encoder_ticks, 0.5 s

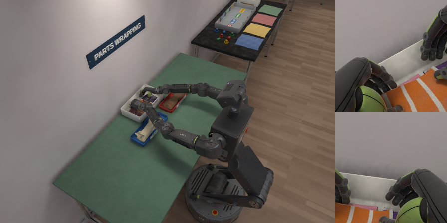R joints 75 16 -81 38 75 -13 39, 789 -94 52, 38 54 -75, 92 -15 37, 28, tips 15 26 124, 21 69 126, 4 68 126, -12 68 122, -28 70 109. L joints 77 0 -79 31 45 -29 50, 775 0 40, 34 -25 -91, -93 3 -36, 28, tips 15 -26 124, 21 -69 126, 4 -68 125, -13 -68 121, -28 -70 109. Torso joints 345. Base. Camera -171 995 1407, 38 -57 -73, -84 -54 -1
2898,2225,1125,2478,2904,1896,2487,28,15,26,124,21,69,126,4,68,126,-12,68,122,-28,70,109,2922,2045,1144,2397,2555,1723,2615,28,15,-26,124,21,-69,126,4,-68,125,-13,-68,121,-28,-70,109,345,0,0,2048

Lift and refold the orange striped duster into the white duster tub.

2892,2215,1130,2458,2925,1919,2445,28,16,25,124,21,69,126,4,68,126,-12,69,122,-28,70,109,2920,2027,1144,2358,2547,1757,2609,28,15,-26,124,21,-68,125,4,-68,126,-13,-68,121,-27,-69,109,345,0,0,2048
